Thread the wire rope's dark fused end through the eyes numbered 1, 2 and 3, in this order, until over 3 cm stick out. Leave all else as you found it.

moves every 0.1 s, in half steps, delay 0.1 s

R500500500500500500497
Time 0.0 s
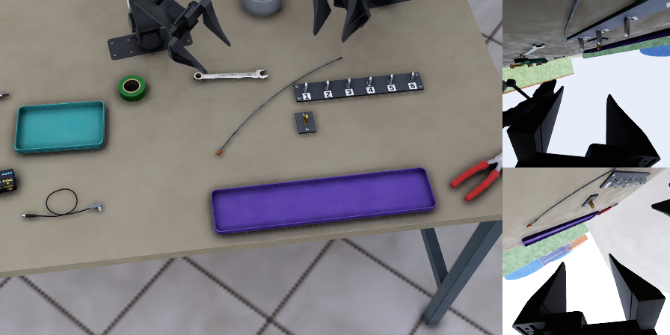C557 R487773495578521441562474574075 L546783517444518420575470441075

R506504500500494506500
R518508499497484516491
R538516498495464532500
R564522497490438552490
R586522498481410563500
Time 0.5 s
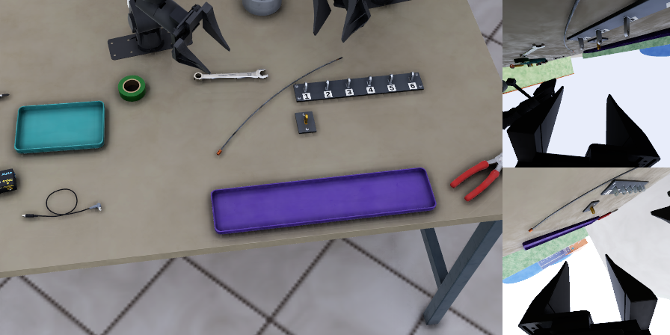C557 R489776495580527446560476576054 L546783517444518419575470441075

R602524501473386567489
R610532503467366561500
R612540509468352549491
R609552519472344537500
R607552529477342521495
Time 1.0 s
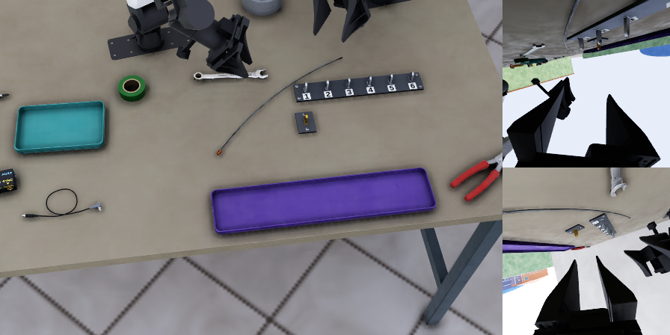C557 R506781492584554491513496599034 L546783517444518419575470441075

R598554538481356511500
R588558548486378507500
R568568557490408510500
R547578562491440516497
R529576557493466520500
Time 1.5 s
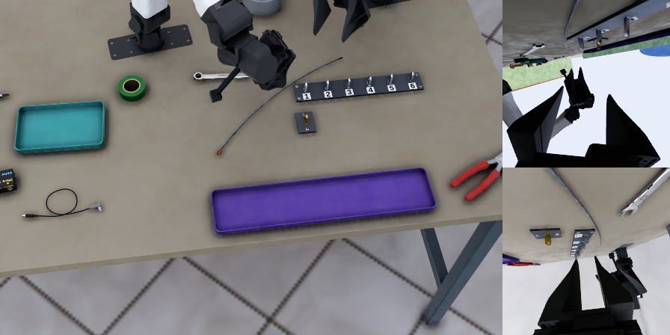C557 R523791494568563537448505585026 L546783517444518419575470441075

R520566543493484520500
R511552525
R504542508
R500534500496504510500
hold
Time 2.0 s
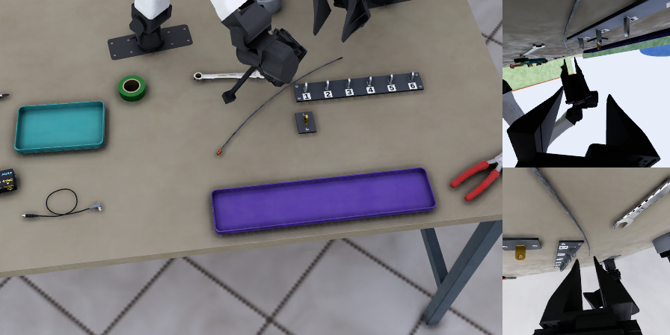C557 R527798501559568543438504579026 L546783517444518419575470441075

hold
hold
hold
R496524506
R496530508500500506497
R497542512500498506500
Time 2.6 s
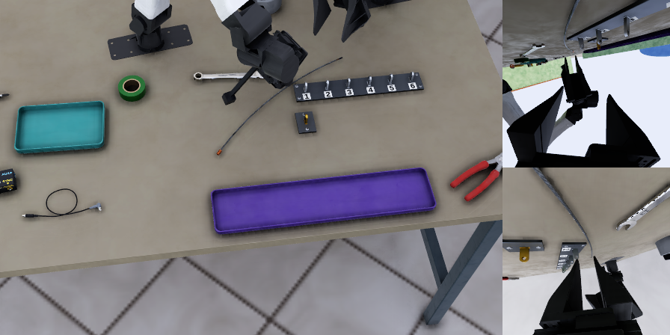C557 R528799500559569541439505579026 L546783517444518419575470441075

R497554516
R499562516498498504500
R499566516498498504496
R499562512496498504500
R502554506
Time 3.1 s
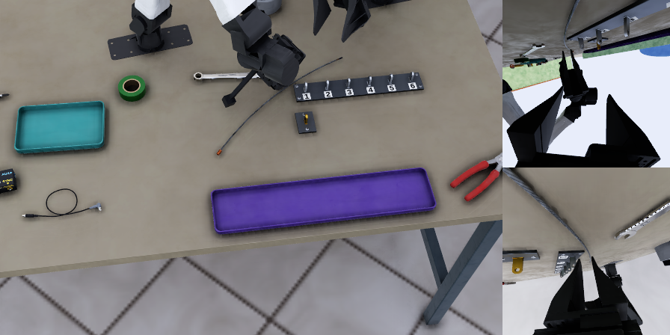C557 R527804503558570542438504579019 L546783517444518419575470441075

R504546500
R504540498
R502536500
hold
R500536500
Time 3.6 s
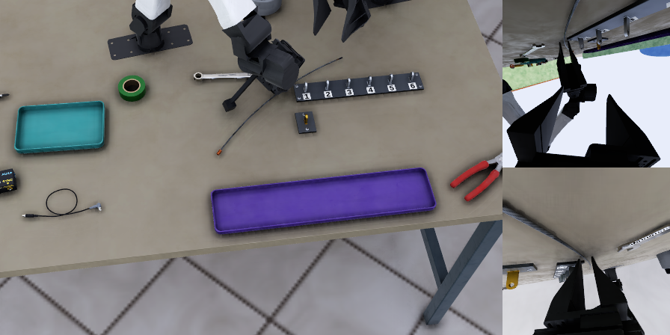C557 R527808503558570542438504578018 L546783517444518419575470441075

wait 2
R502536504498496500500
R506538506498494496500
hold
R506538508
hold
R506538508498492498500
hold
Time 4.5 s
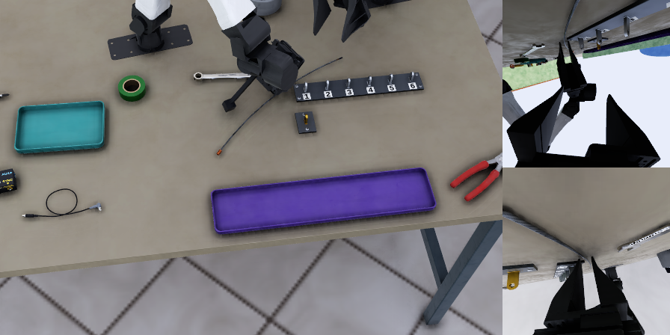C557 R527808503559569542438504579018 L546783517444518419575470441075

hold
R506538506498492498497
hold
R502538510498494500497
hold
R499538512500494502497
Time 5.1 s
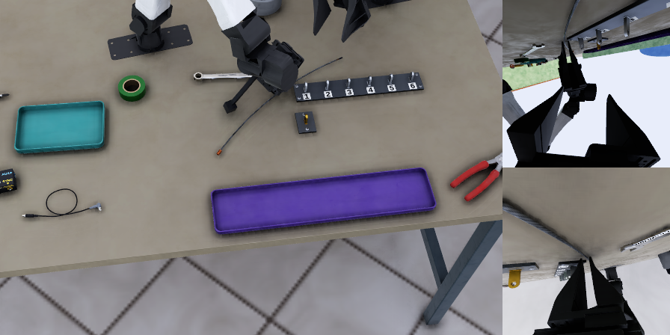C557 R528808503560569542438506578012 L546783517444518419575470441075

hold
R497538514502494504497
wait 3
R495522512502496504500
R494506508502498502500
R484480503500502500500
R470456497498508496500
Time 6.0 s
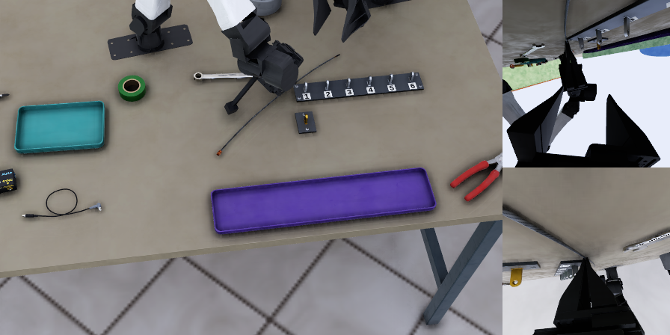C557 R529808502560568541438508578002 L546783517444518419575470441075

R444434490496518492500
R415416482493528488500
R387416475491538484500
R365436472491546486500
R355468478493548488500
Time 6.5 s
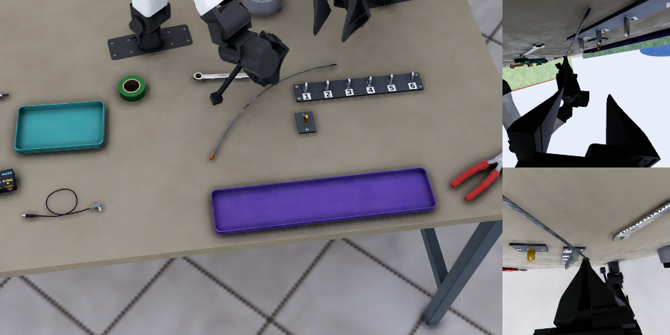C557 R519797498569566530448517584001 L546783517444518419575470441075

R355498480494548490500
R371514480492542490500
R391524477489536487500
R415526476487528485500
R439524473485520485500
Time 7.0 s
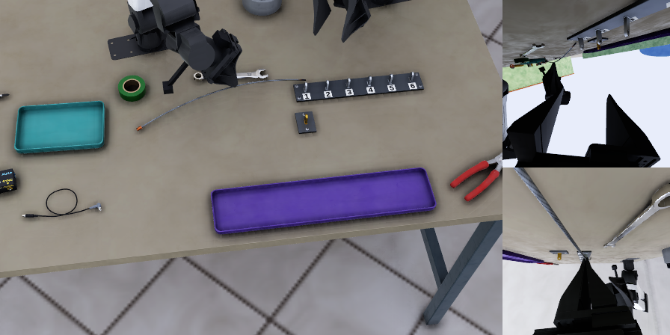C557 R495797494576564506474522594001 L546783517444518419575470441075

R461516474485514487500
R479508477
R491500484
hold
R502496494492498492500
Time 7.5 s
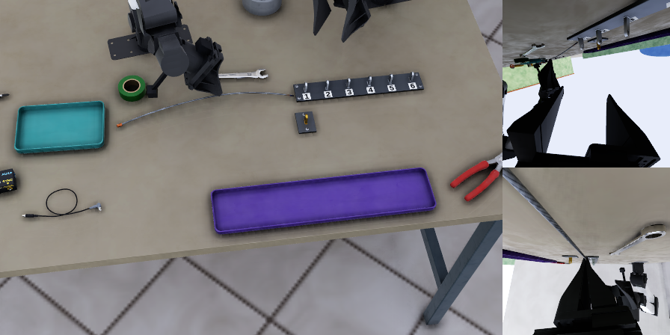C557 R488800490578562496483526595001 L546783517444518419575470441075

hold
hold
hold
hold
hold
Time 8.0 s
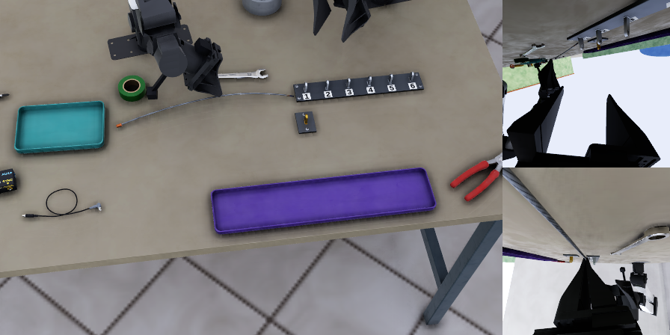C557 R488800490579561496484528595001 L546783517444518419575470441075

R502496500
hold
R504498508496496494500
R505498522496494492500
R506500534496492490500
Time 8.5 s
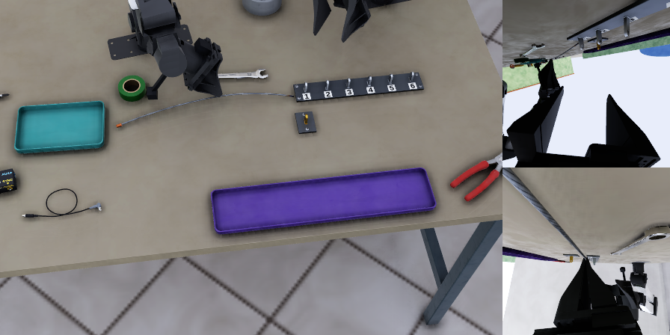C557 R488800490579561496484528595001 L546783517444518419575470441075

R508502544497492486500
R512500537
R517494517496496490500
R522490499498498494500
R526488491
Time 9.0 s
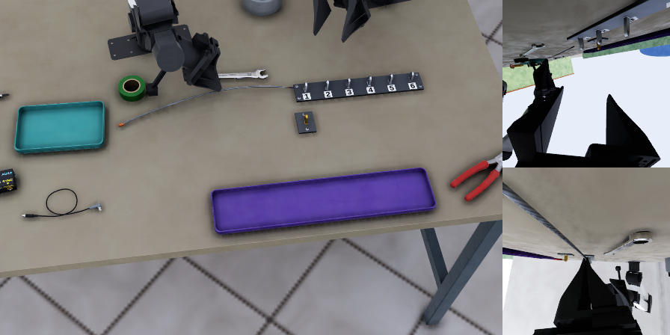C557 R488801495581559497482529594001 L546783517444518419575470441075

hold
R518490491
hold
hold
hold
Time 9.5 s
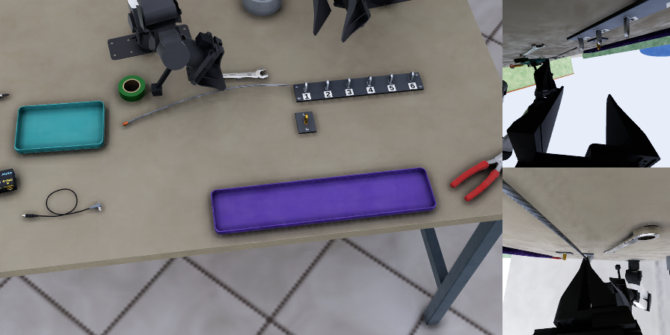C557 R490801495582557498482529594001 L546783517444518419575470441075

hold
hold
hold
R508494492498500500500
R510496492
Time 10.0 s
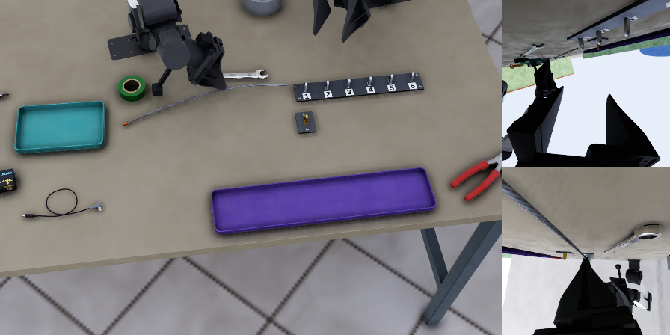C557 R491801495582557498482529594001 L546783517444518419575470441075

R514496495500500500500
R516496493
R518496493
R518494491
R514494491498502500500
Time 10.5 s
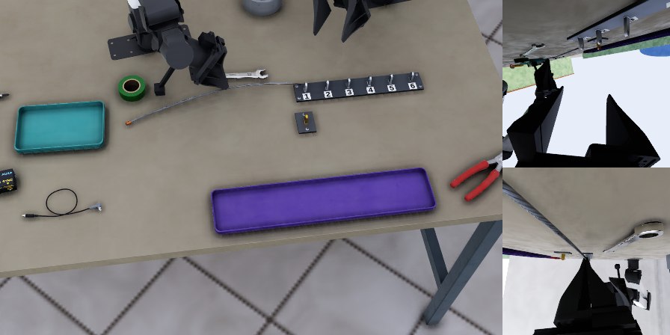C557 R492801496582557500481527594001 L546783517444518419575470441075

hold
hold
hold
hold
hold
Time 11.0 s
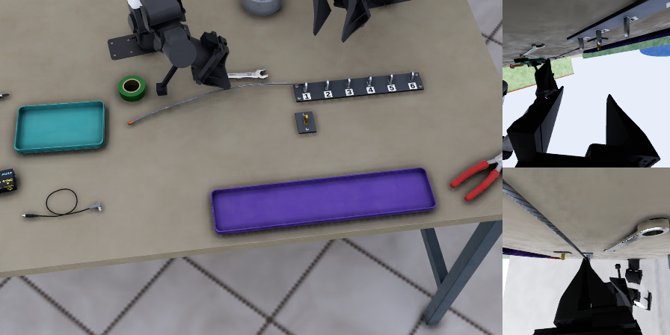C557 R493800496582557500482527594001 L546783517444518419575470441075

R506496490
R508498490
hold
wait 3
R504496492
hold
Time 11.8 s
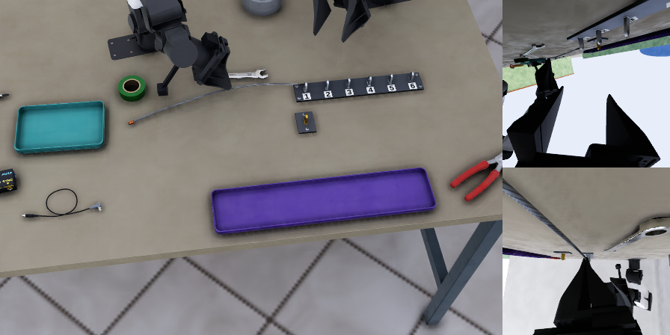C557 R494801496582557500482527594001 L546783517444518419575470441075

hold
R504500494498502502500
R506500494500500502500
R508502494
R508502494
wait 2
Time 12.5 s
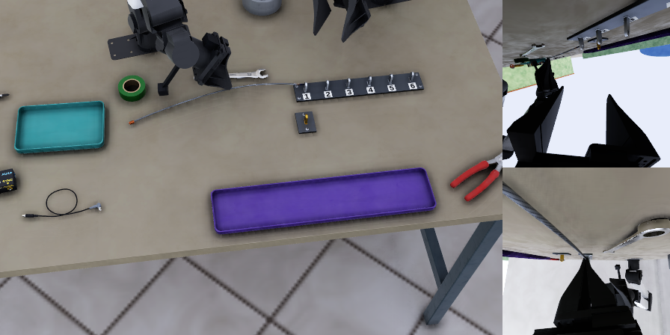C557 R494801496582558501481526595001 L546783517444518419575470441075

hold
hold
hold
R504496494500502500500
R504496496
R504498496502504500500
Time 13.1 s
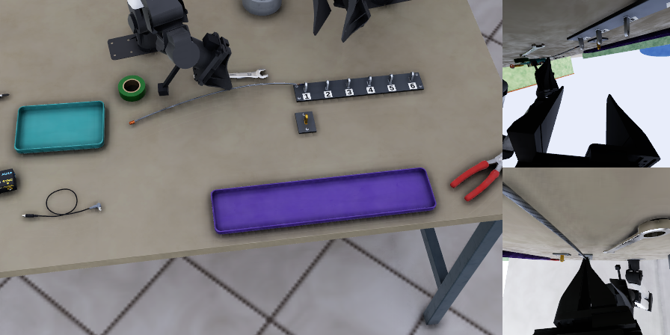C557 R494801496582558501481526595001 L546783517444518419575470441075

hold
hold
R492490492496500498500
R482484489494498498500
R472488489
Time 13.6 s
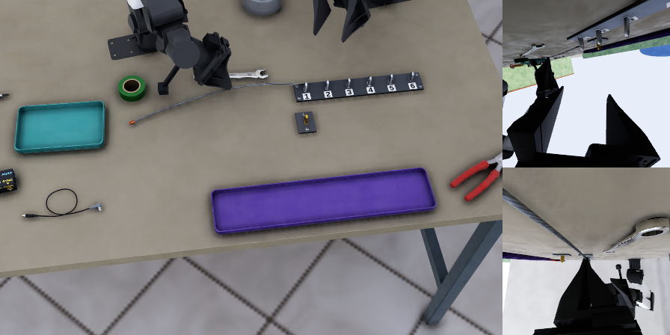C557 R494801496582558500482524595001 L546783517444518419575470441075

R466492492498496498500
R474492497
hold
hold
R504490502500494496500
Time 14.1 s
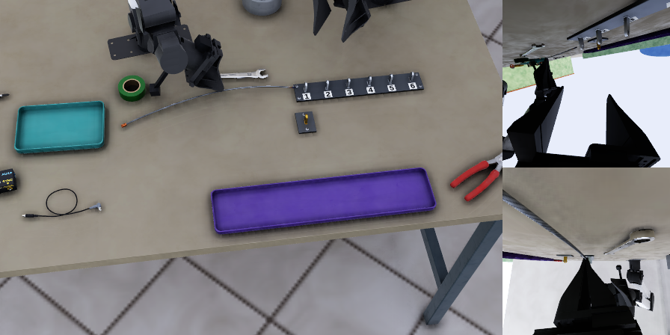C557 R489802495581559499483525595001 L546783517444518419575470441075

hold
hold
hold
R511474486494500498500
R517464479488502497500
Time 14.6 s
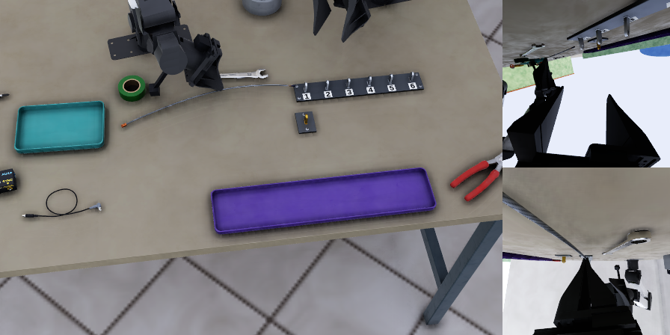C557 R489802495581559500482525595001 L546783517444518419575470441075

R523466479490502498500
R525474481494502500500
R525480483496502500500
R523484483
hold
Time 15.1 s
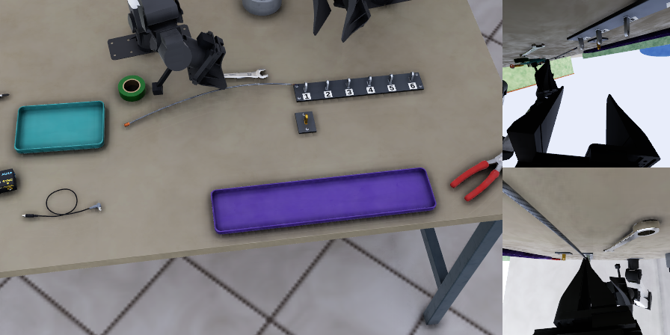C557 R491800495581558500481526595001 L546783517444518419575470441075

hold
R511490482
hold
R509490484496502500500
hold
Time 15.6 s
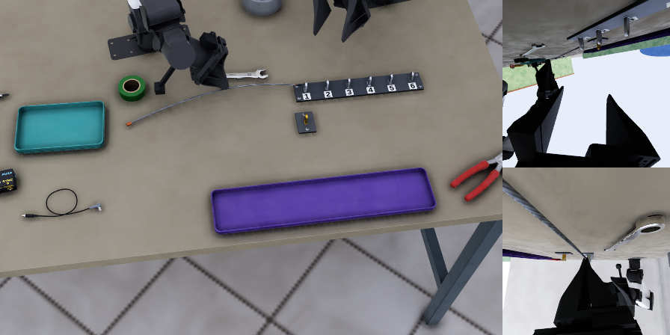C557 R492800495581558500482525595001 L546783517444518419575470441075

R507488484
R507488484
hold
R511490488496500498500
R514492493498500498500
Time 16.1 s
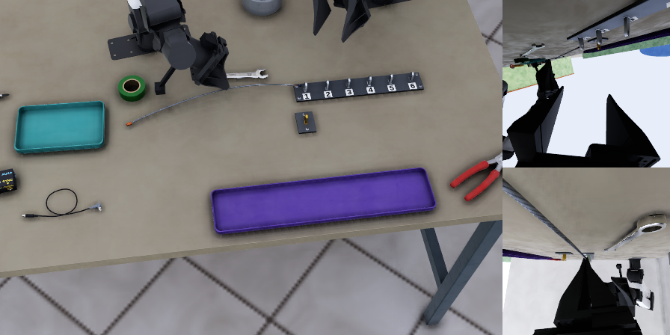C557 R492800495581558500482525595001 L546783517444518419575470441075

R516494493
hold
hold
R508494490
R506494490498500500500
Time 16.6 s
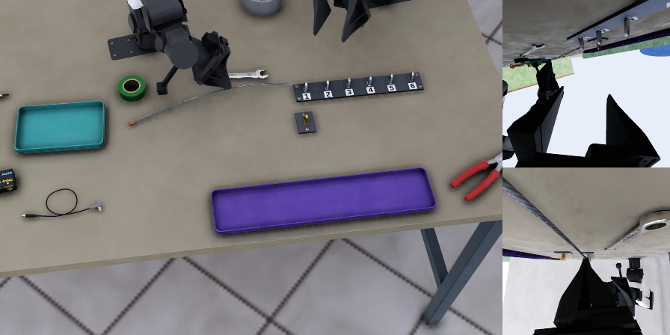C557 R494800495582558501482525595001 L546783517444518419575470441075

hold
hold
hold
hold
R502498496498498502500
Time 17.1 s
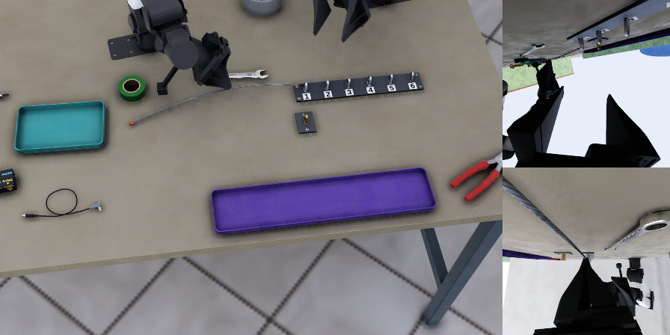C557 R494800495582558501482524595001 L546783517444518419575470441075

R498500502498496502500
R498502504
hold
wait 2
R504500502504500502500
R508496500508500502500
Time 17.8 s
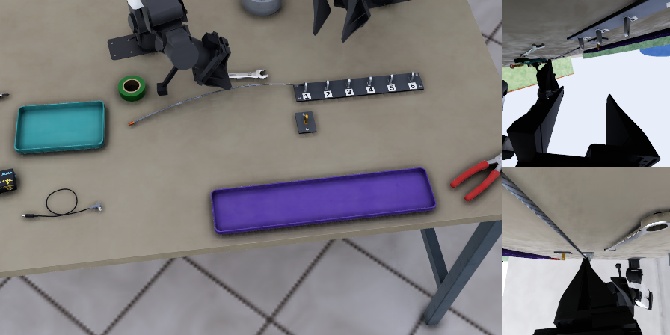C557 R494800495581558501481525595001 L546783517444518419575470441075

R510496502
R510496502510500502500
hold
hold
R506492498
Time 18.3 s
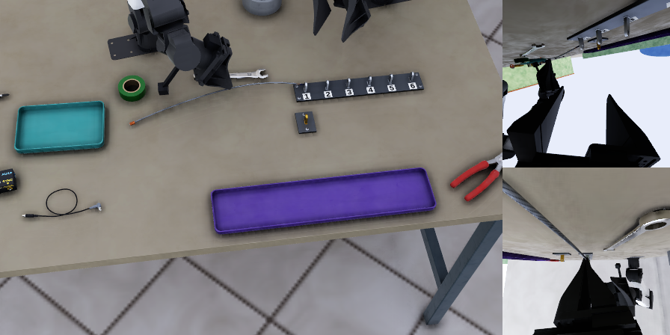C557 R494800496581559503480522595001 L546783517444518419575470441075

hold
hold
hold
hold
R500488498500502500500
R496486498498504502500
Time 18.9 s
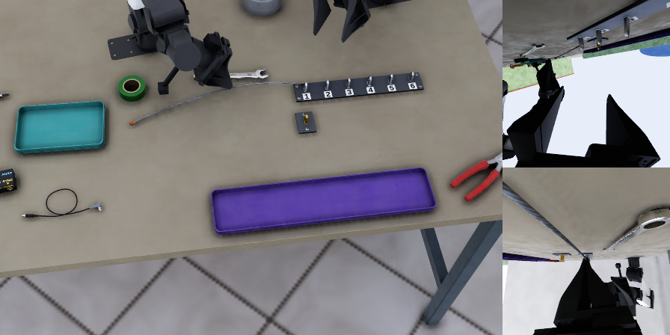C557 R494800496581559503481522596001 L546783517444518419575470441075

hold
R496486498
hold
hold
hold
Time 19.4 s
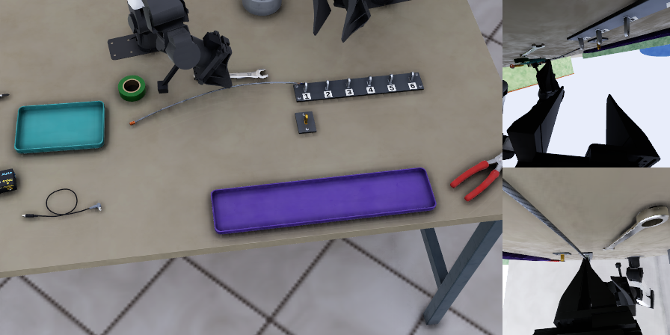C557 R494799496581559502481522596001 L546783517444518419575470441075

hold
hold
R498494496500504502500
R496496496
hold
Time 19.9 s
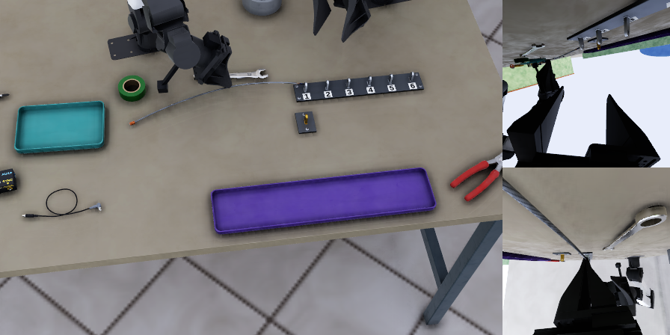C557 R494799496581559502481522596001 L546783517444518419575470441075

hold
R498496496
hold
hold
R500496492
R503496488500502502500
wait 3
R503494488500502502500
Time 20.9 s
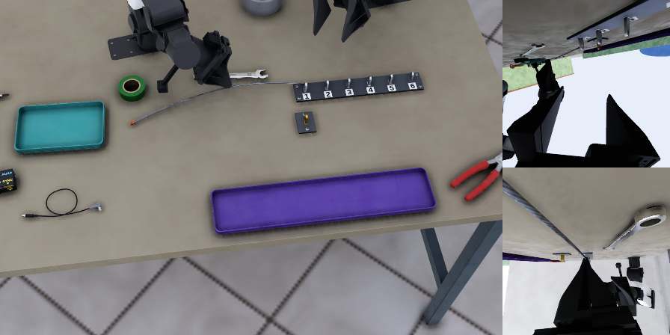C557 R494800496581559503482521596001 L546783517444518419575470441075

hold
hold
hold
R502492490
R502498494500502502500
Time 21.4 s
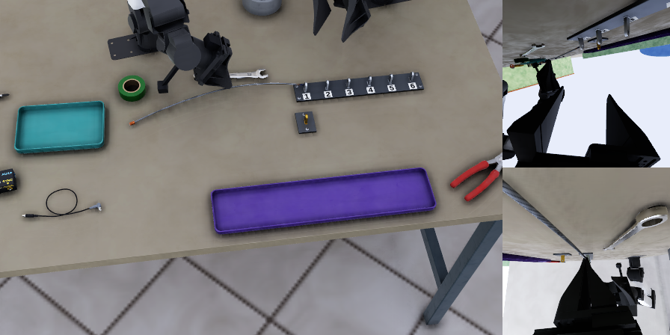C557 R494800496581559503482521596001 L546783517444518419575470441075

R504508502502502504500
R510518506504502504500
R522520505
R536516496502502502500
R551506478496504498500
